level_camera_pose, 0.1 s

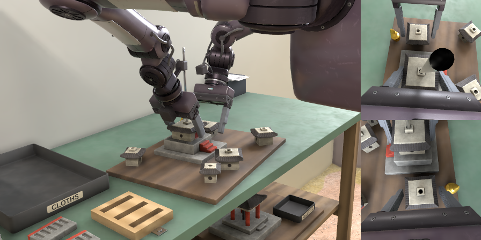R 54 391 1130, -26 87 -43, -85 0 52, 85. L -3 356 1018, 28 87 42, 83 0 -56, 77. Base. Camera 1249, -2 31 95, 100 5 0
R514598532474587457415500552085 L499589504528587542583500444077 B500500500

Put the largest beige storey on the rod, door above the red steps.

R513599532474587458415500552085 L499589504528586542583500444072
